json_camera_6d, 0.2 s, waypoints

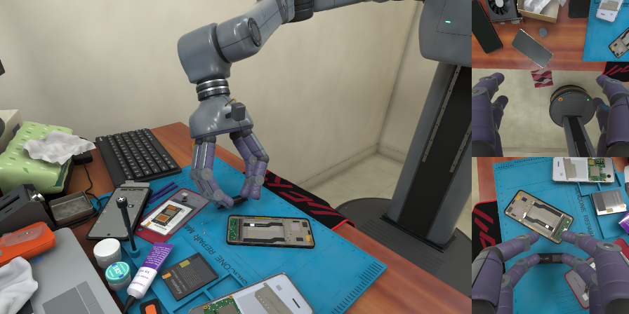R 0 68 569, 21 98 4, -87 21 -44, 35, tips 22 -27 176, 22 27 176, -22 28 176, -22 -29 177. L 348 9 286, -3 87 49, -64 -39 66, 151, tips 22 88 176, 22 -88 176, -22 -88 176, -22 88 176. Camera 382, 3 -87 -49
{"right": {"position": [0.000, 0.068, 0.569], "rotation": [0.438, -0.058, -0.897, -0.874, 0.209, -0.440], "gripper": 0.035, "thumb": [0.022, -0.027, 0.176], "index": [0.022, 0.027, 0.176], "middle": [-0.022, 0.028, 0.176], "ring": [-0.022, -0.029, 0.177]}, "left": {"position": [0.348, 0.009, 0.286], "rotation": [-0.770, 0.291, -0.569, -0.638, -0.393, 0.663], "gripper": 0.151, "thumb": [0.022, 0.088, 0.176], "index": [0.022, -0.088, 0.176], "middle": [-0.022, -0.088, 0.176], "ring": [-0.022, 0.088, 0.176]}}

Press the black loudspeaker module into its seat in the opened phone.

{"right": {"position": [0.001, 0.074, 0.576], "rotation": [0.511, -0.076, -0.856, -0.818, 0.261, -0.512], "gripper": 0.035, "thumb": [0.022, -0.027, 0.176], "index": [0.022, 0.027, 0.176], "middle": [-0.022, 0.015, 0.172], "ring": [-0.022, -0.015, 0.172]}, "left": {"position": [0.348, 0.009, 0.286], "rotation": [-0.769, 0.291, -0.569, -0.638, -0.393, 0.662], "gripper": 0.151, "thumb": [0.022, 0.088, 0.176], "index": [0.022, -0.088, 0.176], "middle": [-0.022, -0.088, 0.176], "ring": [-0.022, 0.088, 0.176]}}
